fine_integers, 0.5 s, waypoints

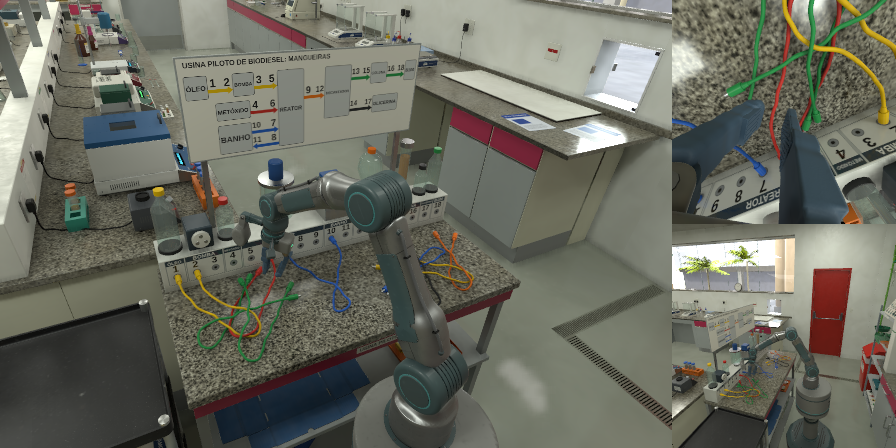R 558 257 119, 15 12 -98, 54 82 18, 26. Base. Camera -455 435 962, 78 -30 -55, -33 -94 4
55785,25690,11949,8722,28972,2322,2601,0,0,0

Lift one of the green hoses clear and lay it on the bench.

55811,25380,12039,8718,28977,2363,2602,849,-9055,20
